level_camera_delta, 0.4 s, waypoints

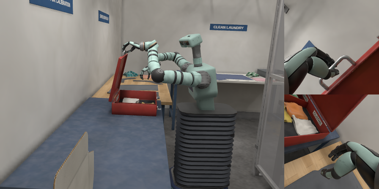R 41 367 2183, 0 100 0, -95 0 -33, 36, tips 13 15 104, 18 64 105, 3 64 105. L -120 120 1851, -75 67 3, 67 75 -3, 5, tips 13 -30 104, 18 -48 105, 3 -48 105. Base. Camera 528, 1 23 97, 100 -4 0

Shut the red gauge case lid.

R500500500499501500499t500501500i500500500m500500500 L534509500500500504501t500500500i500500501m500500500 B500499500
